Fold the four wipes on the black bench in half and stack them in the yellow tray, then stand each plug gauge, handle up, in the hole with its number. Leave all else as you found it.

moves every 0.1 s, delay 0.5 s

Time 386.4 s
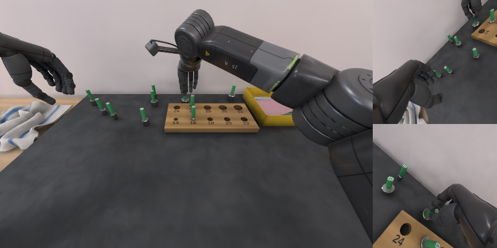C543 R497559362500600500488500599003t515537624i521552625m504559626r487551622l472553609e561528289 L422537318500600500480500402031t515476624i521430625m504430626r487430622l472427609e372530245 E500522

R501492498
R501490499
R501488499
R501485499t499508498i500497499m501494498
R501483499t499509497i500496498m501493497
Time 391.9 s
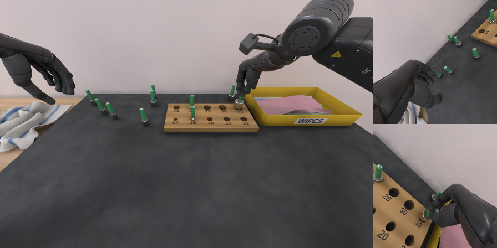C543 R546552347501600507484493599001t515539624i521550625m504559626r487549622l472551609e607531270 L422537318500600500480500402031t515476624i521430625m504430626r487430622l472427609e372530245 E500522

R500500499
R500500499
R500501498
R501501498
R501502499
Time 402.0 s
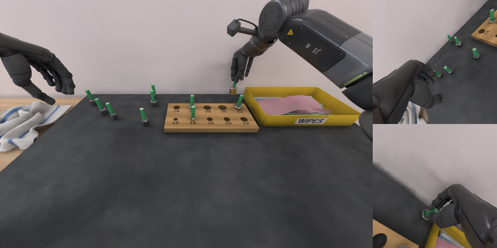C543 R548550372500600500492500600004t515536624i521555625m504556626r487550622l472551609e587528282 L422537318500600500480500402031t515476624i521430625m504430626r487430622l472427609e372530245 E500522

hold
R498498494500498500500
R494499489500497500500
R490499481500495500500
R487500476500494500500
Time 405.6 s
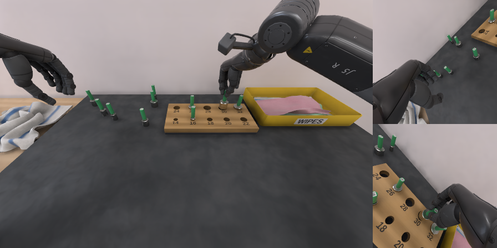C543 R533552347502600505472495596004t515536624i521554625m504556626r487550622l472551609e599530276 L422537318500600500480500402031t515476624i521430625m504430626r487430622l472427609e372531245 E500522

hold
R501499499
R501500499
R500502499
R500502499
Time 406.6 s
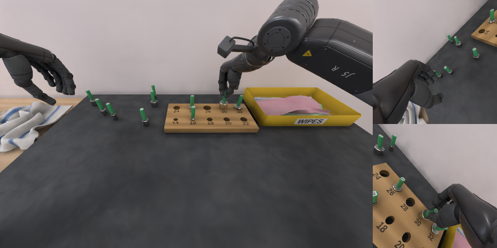C543 R533553347502600506472495596004t515536624i521554625m504556626r487550622l472551609e600530276 L422537318500600500480500402031t515476624i521430625m504430626r487430622l472427609e372531245 E500522

R500500499
R500502499
R501503498
R501504499
R501503499
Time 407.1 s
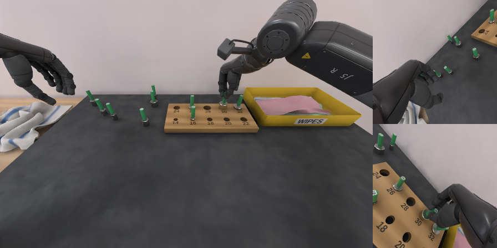C543 R533554347502600506472494596004t515536624i521554625m504556626r487550622l472551609e600531276 L422537318500600500480500402031t515476624i521430625m504430626r487430622l472427609e372531245 E500522

R501503499
hold
R501501499
Ri499495498m500493497
hold
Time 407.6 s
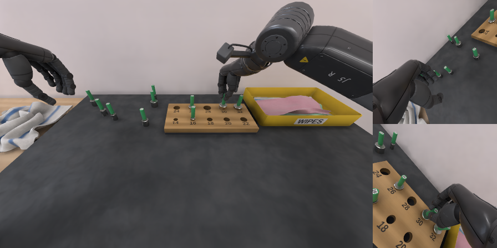C543 R533555347502600506472494596004t515536624i521554625m504556626r487550622l472551609e600531276 L422537318500600500480500402031t515476624i521430625m504430626r487430622l472427609e372531245 E500522

hold
Rt500508498i500496499m500495498
Rt500503499i500499499m500498499
Rt500499500i500501500m500501500r500501500l500501500
Rt500499500i500501500m501502500r500502500l500502500
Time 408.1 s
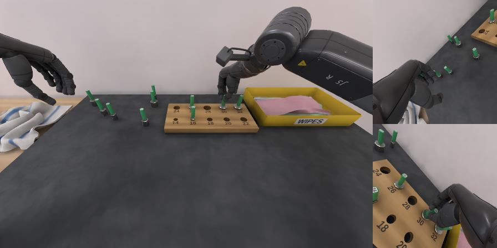C543 R533557347502600506472494596004t515536624i521554625m504556626r487550622l472551609e600532276 L422537318500600500480500402031t515476624i521430625m504430626r487430622l472427609e372531245 E500522

Rt500498500i500502500m501502500r500503500l500503500
Rt500498500i500502500m500502500r500503500l500503500
Rt500495500i500508500m500506500r500507500l500506500
Rt500494500i500510500m500508499r500513500l500511500
Rm500506499r500511500l500509500
Ri500503500r500508500l500508500
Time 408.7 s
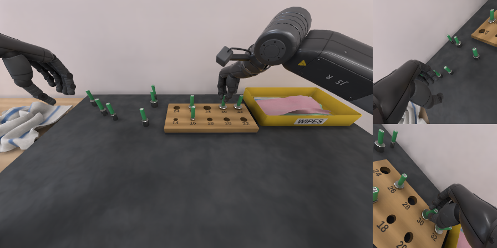C543 R533557347502600506472494596008t515534624i521556625m504558626r487551622l472553609e600532276 L422537318500600500480500402031t515476624i521430625m504430626r487430622l472427609e372531245 E500522

Rl500505500
hold
hold
R501497499
R501495499
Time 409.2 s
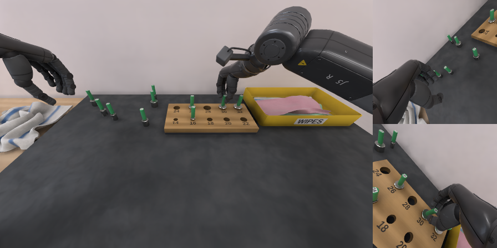C543 R533557347502600506472494596023t515528624i521566625m504566625r487564622l472564609e600532276 L422537318500600500480500402031t515476624i521430625m504430626r487430622l472427609e372531245 E500522

R501490499
R500486498
R500483498
R500483499
R501486499
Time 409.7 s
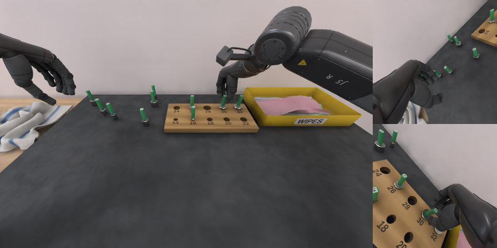C543 R533556347502600506472494596024t515527624i521566625m504567625r487567622l472568609e600532276 L422537318500600500480500402031t515476624i521430625m504430626r487430622l472427609e372531245 E500522

R501490499
R501494499
hold
hold
hold
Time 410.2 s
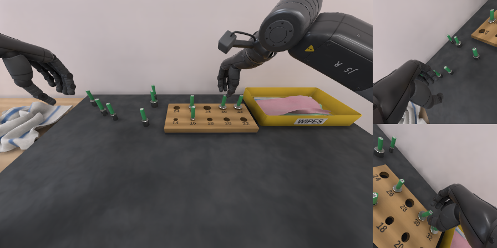C543 R533550347502600506472494596024t515527624i521566625m504567625r487567622l472568609e599529276 L422537318500600500480500402031t515476624i521430625m504430626r487430622l472427609e372531245 E500522

R507498496500501500500t500496500i500504500m500503500r500504500l500504500 L507500504t500496500i500504500m500506499r500505500l501505500
R515496492500502500500 L513502510500499500500
R525494488499503501500m500503500 L522504518500498500500t500496500i500504500m500504500l500505500
R531493485499504501500 L527505523t500499500i500501500m500501500
R535492483499505501500 L530506526501498500500t500495499i500503500m500501500
R535491482499505500500 L531508527500497500500t500501500i501500500
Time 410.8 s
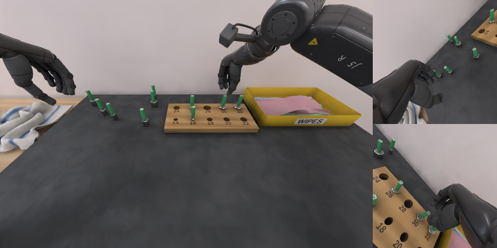C543 R533548347502600506472495596024t515527624i521566625m504567625r487567622l472568609e599528276 L422537318500600500480500402031t515476624i521430625m504430626r487430622l472427609e372531245 E500522

R535492482498505500500 L530507527t500497500i500502500
R534492482498504500500 L529507527500497500500t500501501i500499500m500499500
R534492483498504501500 L529507526m500499500e524495525
R534491482499504501500 L530507526501498500500i500499500e525494524
R535492483499505500500e517500479 L530507526501498500500e527496524
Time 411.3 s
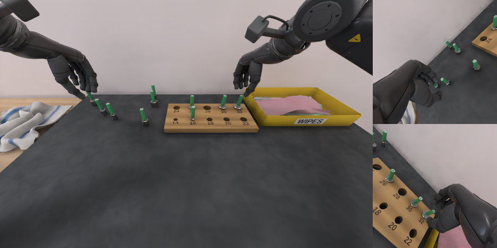C543 R545546341501600505478495597031t515524624i521570625m504570625r487571622l472572609e606529270 L433540329500600500483500401020t515470624i521436625m504436625r487434622l472433609e377528254 E500522

R535492482499505500500 L529507527501497500500e529498524
R534491483499505500500 L529507527501497500500e531496523
R534492482498505500500 L529507526501497500500e532498522
R534492483498505500500 L529507526501498500500e534500522
R534492483498504500500 L528508525500498500500e534501520
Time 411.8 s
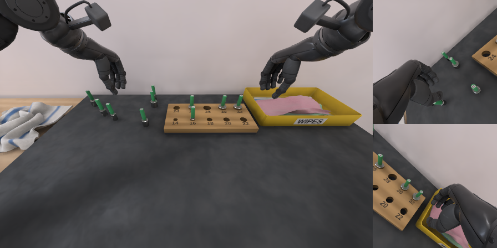C543 R562542333500600503485497599031t515524624i521570625m504570625r487571622l472572609e616530260 L447544342500600499487499401021t515471625i521435625m504435625r487434622l472433609e389525267 E500522

R534492482499504500500 L519507518
R536494481500505500500 L511509510501499500500
R536494481500505500500 L504507505
R534494481500505500500 L503507502
R525496486 L502508501
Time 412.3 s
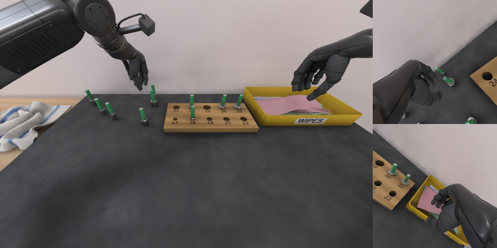C543 R579539325500600500494500600031t515524624i521570625m504570625r487571622l472572609e624531250 L461548355500600500491500400021t515471625i521435625m504435625r487434622l472433609e403524277 E500522

R517497491500502500500 L500509500
R510498494500502499500 L499510499
R509497494 L498509499
R509497494 L499508499
R509497494500501500500 L499507499
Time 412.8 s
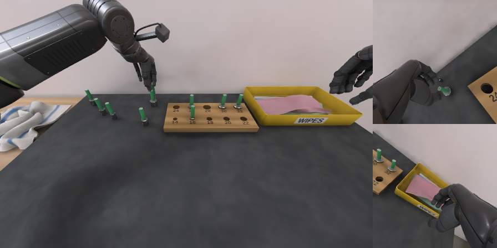C543 R596536316499600500501500600031t515524624i521570625m504570625r487571622l472572609e629534239 L466552360500600500492500400021t515471625i521435625m504435625r487434622l472433609e410525281 E500522

R508498495 L499507499
R505498496500501500500 L499505499
R502498497500501500500
L499500499
R499499499
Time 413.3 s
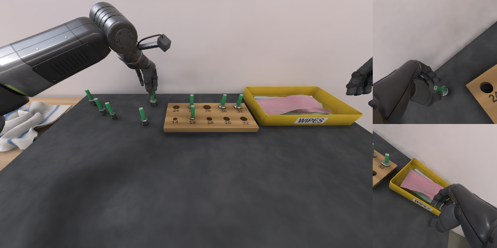C543 R602536313500600500503500600031t515524624i521570625m504570625r487571622l472572609e631535236 L466556360500600500492500400021t515471625i521435625m504435625r487434622l472433609e409527281 E500522

hold
hold
hold
hold
R498498499 L498499499
L497499499
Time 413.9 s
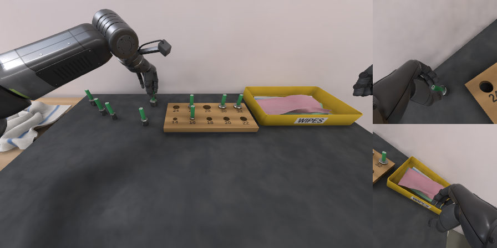C543 R604535312500600500505500600031t515524624i521570625m504570625r487571622l472572609e631536234 L466559360500600500492500400021t515471625i521435625m504435625r487434622l472433609e408529282 E500522

hold
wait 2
L500499498
Lt500496500i500502500m500502500r500504500l500504500
L500499498t500494500i500504500m500505500r500506500l500506500
Li500504500r500506500l500506500
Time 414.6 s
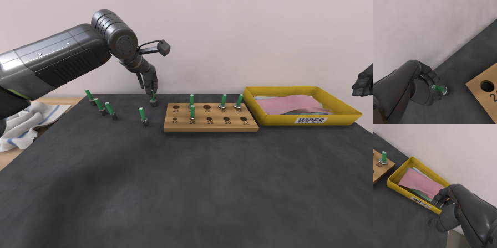C543 R603535312500600500505500600031t515524624i521570625m504570625r487571622l472572609e631536234 L466559360500600500492500400021t515471625i521435625m504435625r487434622l472433609e408529281 E500522

Lt500495500i500505500m500505500r500506500l500506500
Lt500495500i500505500m500505500r500506500l500506500
Lt500495500i500505500m500505500r500506500l501506500
Lt500500499i500505500m500501500r500506499l501505500
Li500505500m500500499
Lt500495498i500501499m500502499
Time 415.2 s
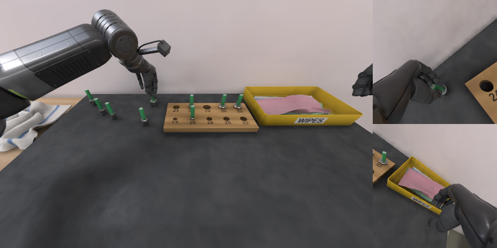C543 R603535312500600500505500600031t515524624i521570625m504570625r487571622l472572609e631536234 L466559360500600500492500400012t515466625i521438625m504439625r487440622l472438609e408529281 E500522

Lt500489498i500501499m500503499
Lt501488497i500502498m500504499
Li500504499
Lt500492498m501505498
Li499504499
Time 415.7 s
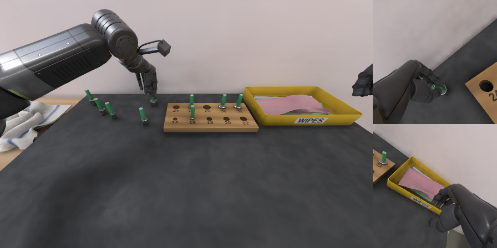C543 R603535312500600500505500600031t515524624i521570625m504570625r487571622l472572609e631536234 L466559360500600500492500400006t515465625i521445626m504442626r487449621l473447610e408529281 E500522

Lm501506498
hold
hold
L499497499
L499496499
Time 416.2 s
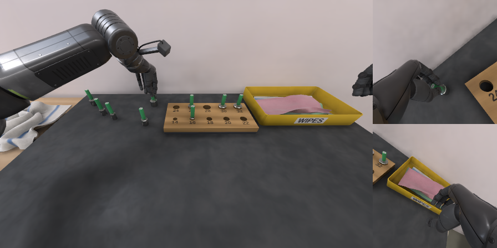C543 R603535312500600500505500600031t515524624i521570625m504570625r487571622l472572609e631536234 L466559360500600500492500400003t516462624i522445625m504442626r487449621l473447610e408529281 E500522

L499494499
L499492499
L499489498
L499486498
L499484499
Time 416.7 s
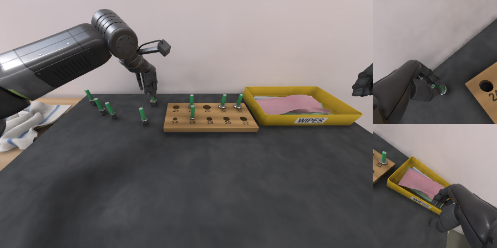C543 R603535312500600500505500600031t515524624i521570625m504570625r487571622l472572609e631536234 L466558360500600500492500400003t516462625i521445625m504442626r487449621l473447610e408529281 E500522

L499483499t500490496i500504498m500506497
L499483499t500489496
L500484499t500489496i500505498
L500488499m501507497
L499490499e505493500
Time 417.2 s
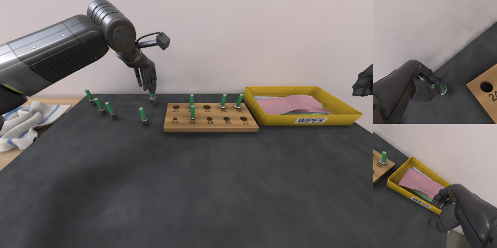C543 R603535312500600500505500600031t515524624i521570625m504570625r487571622l472572609e631536234 L466554360500600500492500400003t516462625i521445625m504442626r487449621l473447610e409527281 E500522

hold
L499496499500500500500
hold
hold
hold
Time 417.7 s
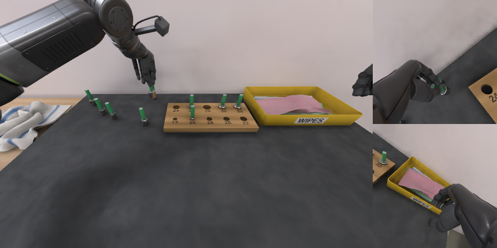C543 R603535312500600500505500600031t515524624i521570625m504570625r487571622l472572609e631536234 L466548360500600500492500400002t516461624i522446625m504442626r487449621l473447610e411524281 E500522

L516497497501502501500
L534495496503504502500
L547495496504505503500
L547495496504505503500
L547497497503507502500e534495508
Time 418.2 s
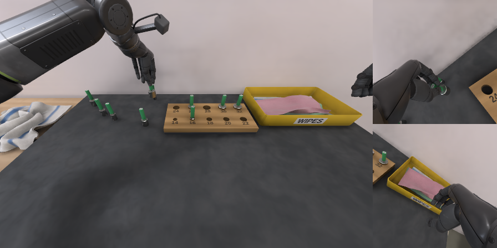C543 R603536312500600500505500600031t515524624i521570625m504570625r487571622l472572609e631536234 L466547360500600500492500400002t516461624i522446625m504442626r487449621l473447610e411523281 E500522

L548497497501508501500e537496507
L550498498500509500500e541498507
L549498497500508500500e541501506
L543498494501506499500e533500503
L534500489501504499500t499490497i499504499m501508496e524500502
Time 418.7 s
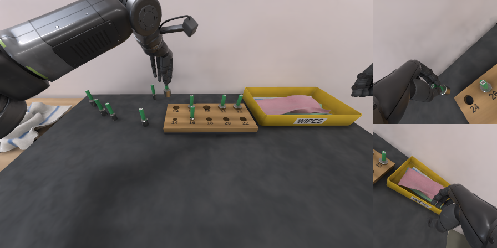C543 R603536312500600500505500600031t515524624i521570625m504570625r487571622l472572609e631536234 L483546359496600505485504401002t516461624i522446625m504442626r487449621l473447610e421522284 E500522

L528500487501503499500e518498500
L526501485
L523502481500501500500
L517505476
L510506480
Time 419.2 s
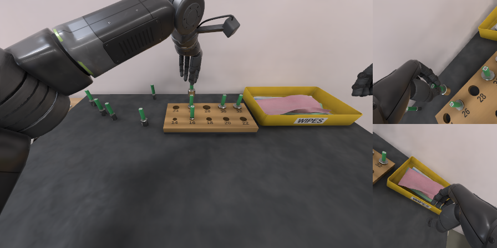C543 R603536312500600500505500600031t515524624i521570625m504570625r487571622l472572609e631536234 L506546358496600505473504404002t516461624i522446625m504442626r487449621l473447610e438520287 E500522

L504506488
L501506494
L501506495
L501503496
hold
